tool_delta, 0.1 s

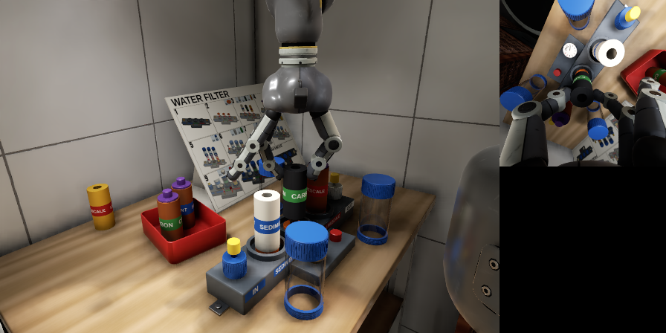R 76 197 528, 0 100 1, -99 0 14, 34, tips 0 -31 175, 30 107 171, 0 26 178, -30 107 171. Camera 1081, -1 34 94, 100 3 0

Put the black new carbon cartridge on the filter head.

R501499506500500500485t500517494i500502499m500475491r500502499
